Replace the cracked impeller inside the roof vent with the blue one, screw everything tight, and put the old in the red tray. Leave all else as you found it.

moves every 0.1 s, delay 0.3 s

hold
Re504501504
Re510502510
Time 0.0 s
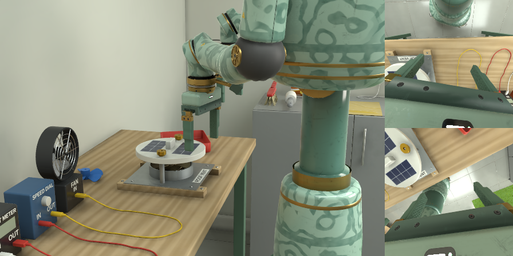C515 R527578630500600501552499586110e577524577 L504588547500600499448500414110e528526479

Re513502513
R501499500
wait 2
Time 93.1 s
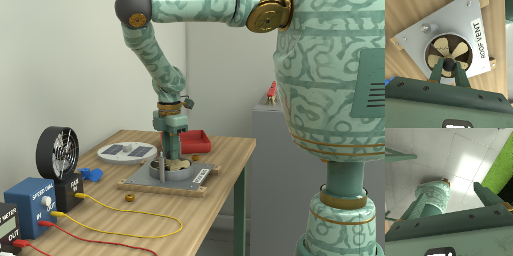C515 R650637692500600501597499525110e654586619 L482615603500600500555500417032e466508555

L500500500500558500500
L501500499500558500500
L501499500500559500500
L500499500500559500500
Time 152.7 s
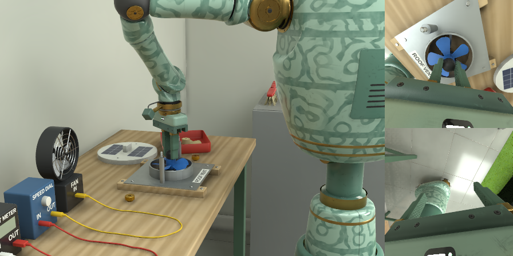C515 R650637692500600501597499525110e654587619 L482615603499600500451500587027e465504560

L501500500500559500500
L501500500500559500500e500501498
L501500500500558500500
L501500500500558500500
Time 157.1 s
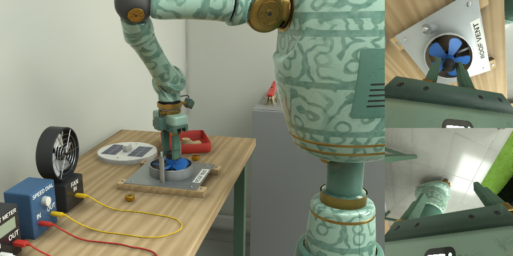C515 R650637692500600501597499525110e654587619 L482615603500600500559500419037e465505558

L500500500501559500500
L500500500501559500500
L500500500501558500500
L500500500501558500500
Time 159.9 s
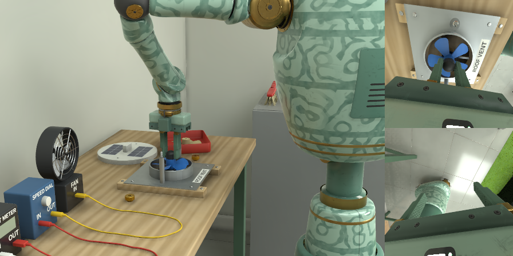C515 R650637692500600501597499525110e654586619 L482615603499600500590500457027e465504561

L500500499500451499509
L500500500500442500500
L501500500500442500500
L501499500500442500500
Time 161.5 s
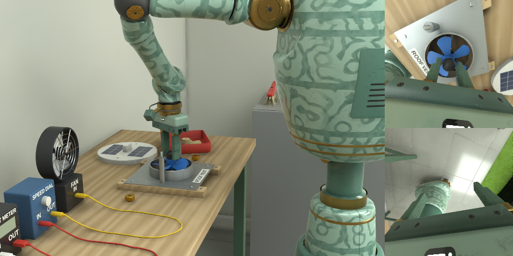C515 R650637692500600501597499525110e654586619 L482615603500600500428500570036e465504560

L500500500500442500500
L501500499500442500500
L501500500500442500500
L500500500500442499500
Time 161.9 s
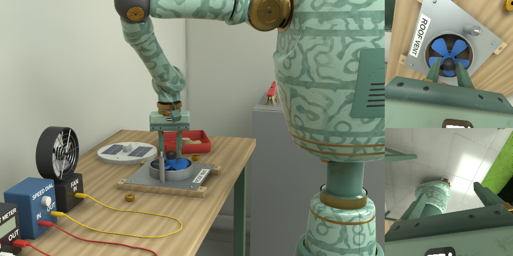C515 R650637692500600501597499525110e654586619 L482615603500600500401500488036e465505559

L500500500500441499500
L500499499499441500500
L500499499499442500500
L501500500500442500500
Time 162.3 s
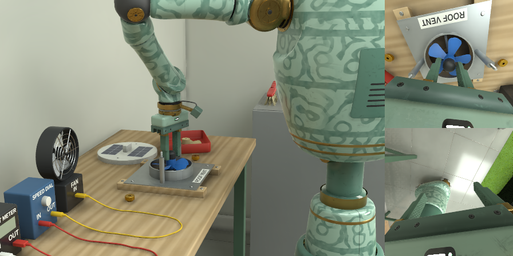C515 R650637692500600501597499525110e654586619 L482615603500600501446500416036e465505559

L500500501500446500500
L500499500500467500500
L500499500500488500500
hold
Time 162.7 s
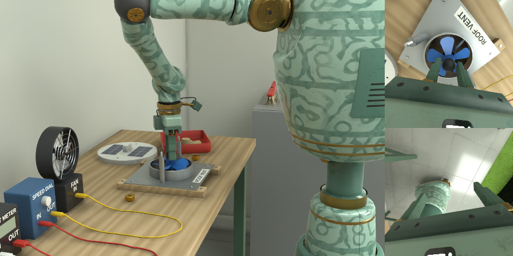C515 R650637692500600501597499525110e654586619 L482615603500600500532500405036e465505559

hold
L500500500501525500464
L500500500501550500500
L501500500500558500500
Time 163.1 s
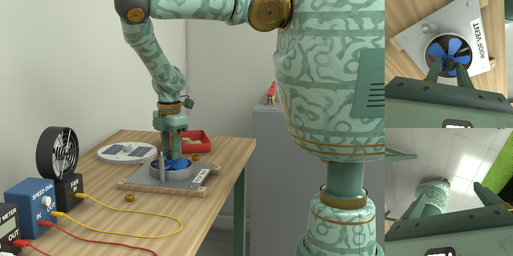C515 R650637692500600501597499525110e654586619 L482615603500600500559500419036e465505559

L500500500500558501500
L500500500501558500500
L500500500500559500500
L500500500501559501500
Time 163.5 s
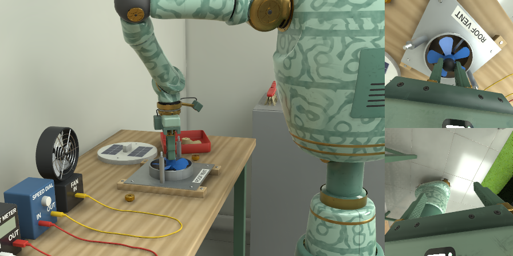C515 R650637692500600501597499525110e654586619 L482615603500600500504500400027e465505559

L500500500501558500500
L500500500500558500500
L500500500501559500500
L500500500501559500500
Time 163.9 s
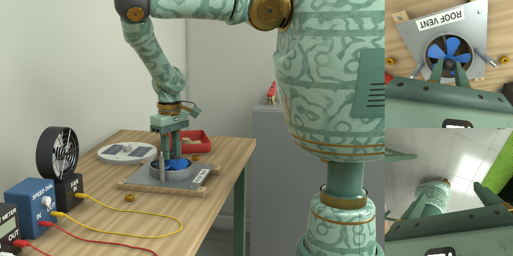C515 R650637692500600501597499525110e654586619 L482615603500600500418500443027e465505559

L501500500501558500500e501503498
L501500500501558500500
L501500500501558500500
L501500500501559500500
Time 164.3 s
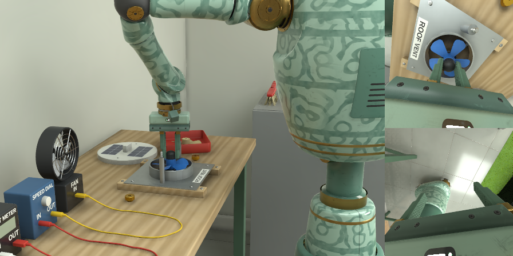C515 R650637692500600501597499525110e654587619 L482615603500600500404500528027e465505559

L501500500501559500500
L501500500501558500500
L501500500501558500500
L501500500501559500500
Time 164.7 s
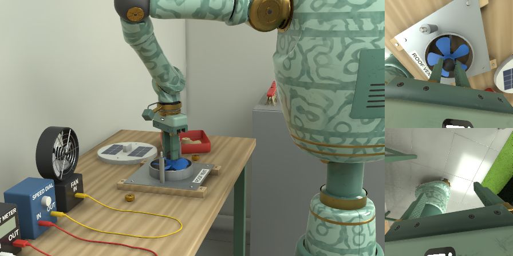C515 R650637692500600501597499525110e654587619 L482615603500600500461500592027e465505559

L501500500501559500500
L501500500501558499500
L501500500501558499500
L501500500501558499500
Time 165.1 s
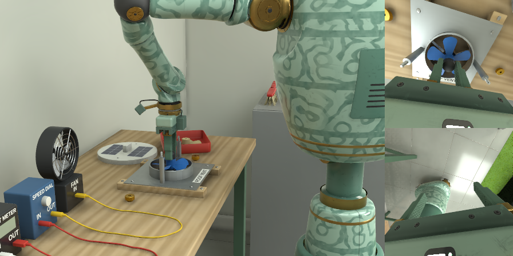C515 R650637692500600501597499525110e654587619 L482615603499600500537501593027e465505560

L501500500501558499500
L501500500501559499500
L501500500501555499500
L501500500500534499500
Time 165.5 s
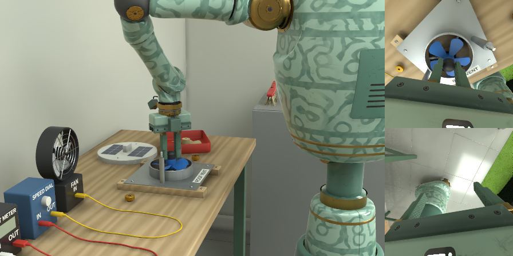C515 R650637692500600501597499525110e654587619 L482615603499600500595501530027e465504560

hold
hold
L500500500500500499500
hold
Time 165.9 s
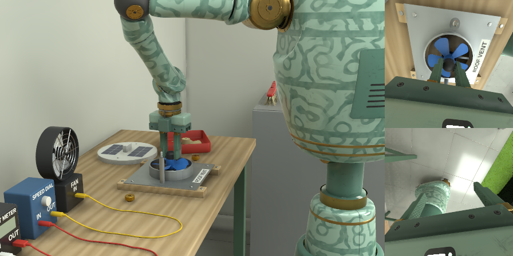C515 R650637692500600501597499525110e654587619 L482615603499600500590501457027e465504561

hold
L500500500500476499510
L500500500500452499509
L501500499500443499500
L501500499500443500500
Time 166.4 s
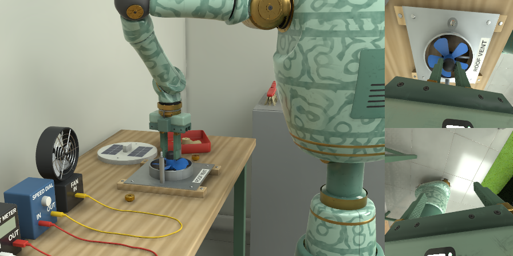C515 R650637692500600501597499525110e654587619 L482615603499600500592501461028e465504561

L500499500500443500500
L500499500500443500500
L500500500499443500500
L501500500499443499500
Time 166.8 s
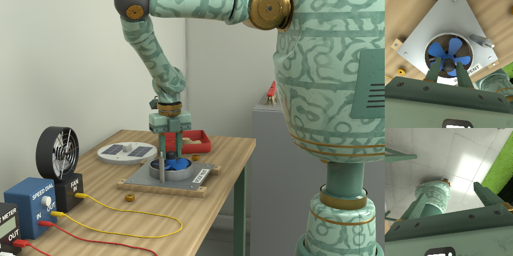C515 R650637692500600501597499525110e654587619 L482615603500600501590500544036e465504561

L500500500500443500500
L500499499500443500500
L501499500500443500500
L500500500500443500500
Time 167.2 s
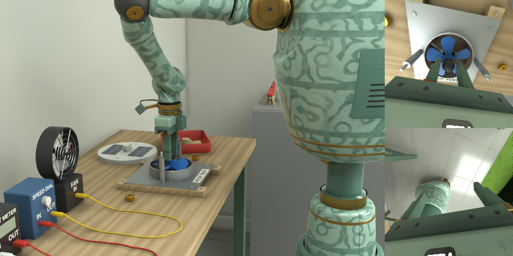C515 R650637692500600501597499525110e654587619 L482615603500600500524500597036e465504560

L500500500500443500500
L500500500500443500500
L501500500500443499500
L501499500500443499500
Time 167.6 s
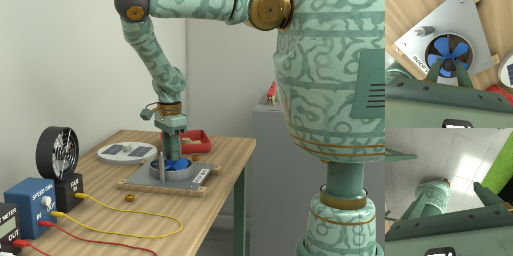C515 R650637692500600501597499525110e654587619 L482615603500600500441499581036e465504560

L500499500499443500500
L500500499499443500500
L500500499500443500500e501503495
L500499500500443500500
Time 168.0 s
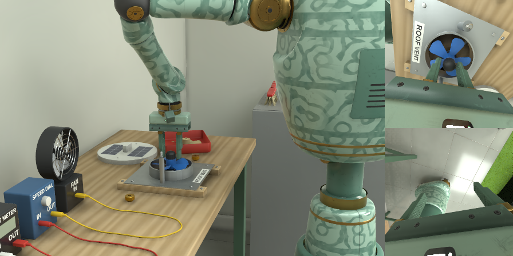C515 R650637692500600501597499525110e654587619 L482615603500600501400500508036e465504560

L501499500500444500500
L501500499500443499500
L500500500500443499500
L500500500500447500500
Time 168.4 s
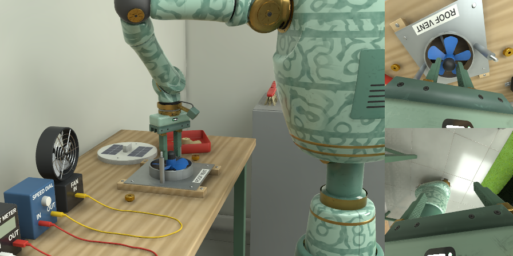C515 R650637692500600501597499525110e654587619 L482615603500600500430500429036e465505558

L500500500500467500500
L500500500500489500500
hold
hold
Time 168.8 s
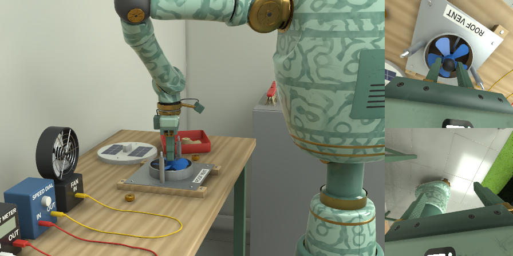C515 R650637692500600501597499525110e654587619 L482615603500600500502500400036e465506558

L501499500500525500464
L501499500500550500500
L500499500500558500500
L500499500500558500500
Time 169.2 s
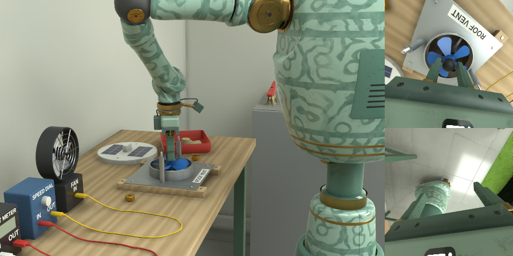C515 R650637692500600501597499525110e654587619 L482615603500600500491500400026e465506558

L500499500501558500500
L500499500501558500500
L500499500500559500500
L500499500500559500500
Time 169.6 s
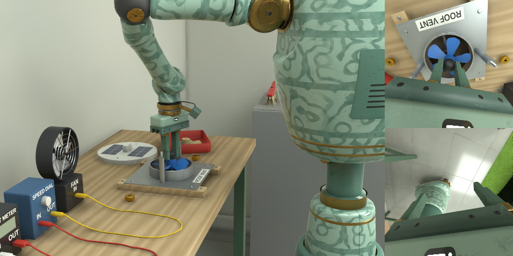C515 R650637692500600501597499525110e654587619 L482615603500600500417500444026e465505559

L500499500500558500500
L501499500501558500500
L501499500501558500500
L501499500500559500500
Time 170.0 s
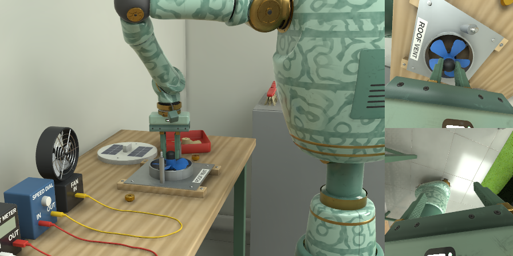C515 R650637692500600501597499525110e654587619 L482615603500600500404500529025e465505559

L501500500501559500500
L501500500501558500500
L501500500501559500500
L501500500501561500500
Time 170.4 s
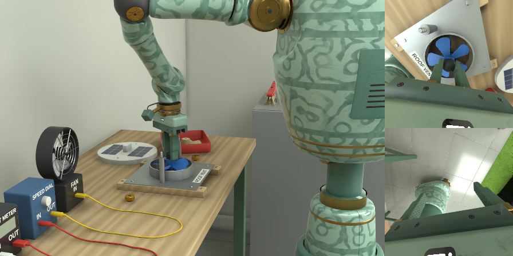C515 R650637692500600501597499525110e654587619 L482615603500600500452500588025e465505560

L500500500500561501500
L500499500500560501500
L500500500501560500500
L500500501501557500500e500500498
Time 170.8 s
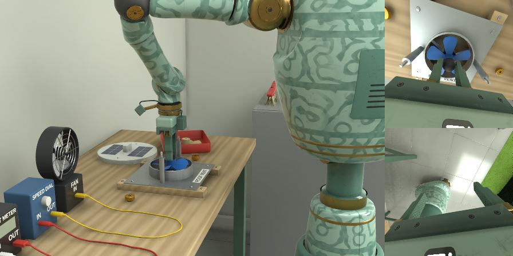C515 R650637692500600501597499525110e654587619 L482615603500600500537500593027e465504560

L500499500500536500500
L500499500500513500500
hold
hold
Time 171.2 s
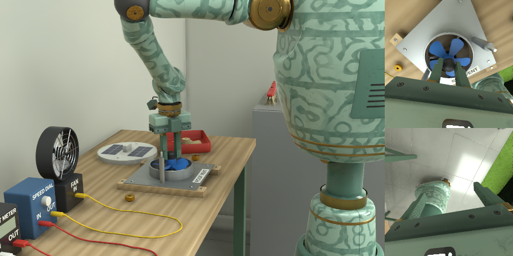C515 R650637692500600501597499525110e654587619 L482615603500600500593500537027e465504560

hold
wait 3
L501499500500521500500
L501499500500538500500
L500499499500528500500
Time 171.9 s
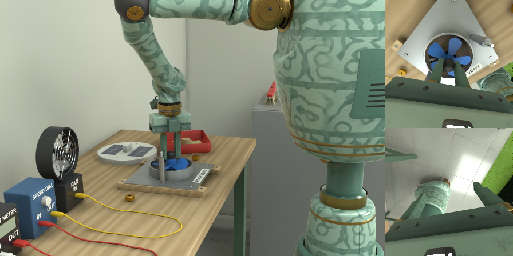C515 R650637692500600501597499525110e654587619 L482615603500600500595500532026e465505560

hold
L500499500500504500500
hold
hold
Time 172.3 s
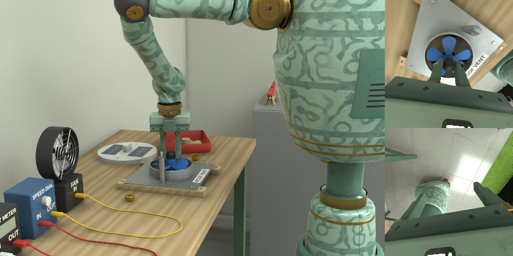C515 R650637692500600501597499525110e654587619 L482615603500600500600500498026e465504560

L501499500501502500516
hold
hold
hold
L500498500
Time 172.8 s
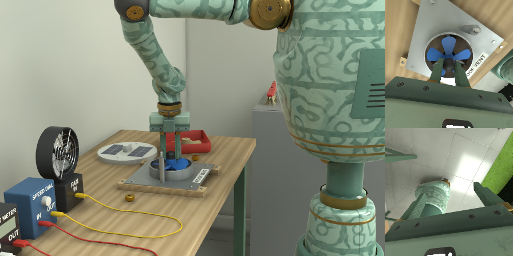C515 R650637692500600501597499525110e654587619 L482615603500600500600500497040e465504560

L500488500
L499479501500497500500
L495481508500480500500
L489488517499462500500
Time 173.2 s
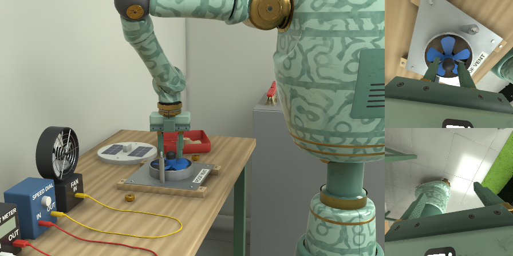C515 R650637692500600501597499525110e654587619 L482614603500600501600500496042e465502560

L482496527499453499500
L477502536500451499500
L474505540500451500500
L473506541500451501500
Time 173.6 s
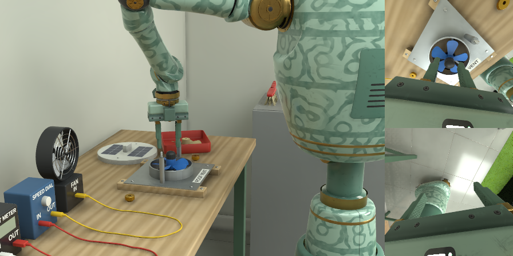C515 R651637692500600501597499525110e654587619 L480607606499600500597501525042e466499561

L473507542500451501500
L473507542500451501500
L473507542500451501500e506542528
L473507542500451501500e508536534
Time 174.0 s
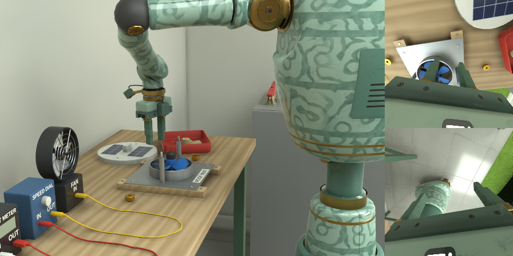C515 R650637692500600501597499525110e654587619 L469609623500600500553500585042e465515563

L473507543500451501500
L474507541500451501500
L475506538500451502500
L478506534500452502500
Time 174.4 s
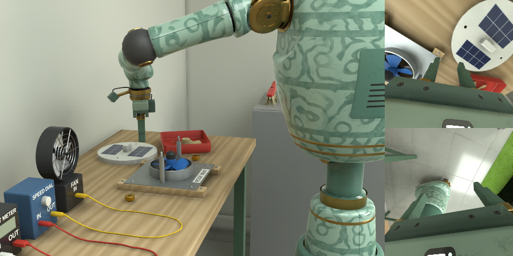C515 R650637692500600501597499525110e654587619 L457612642501600500481500598042e467535574

L484506525500456502500
L489505515500464502500
L494503507500479501500
L498501502500493501500
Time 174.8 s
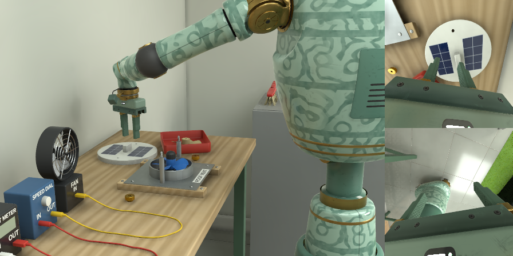C515 R650637692501600501597499525110e654587619 L446615658501600500419501559042e474544593

L499499500
hold
L500501499
L499510499
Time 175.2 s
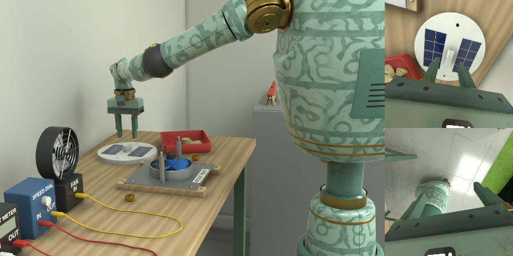C515 R650637692500600501597499525110e654587619 L444617663501600500404501527042e476545600

L499518499
L499519499
L499517499
L500513500
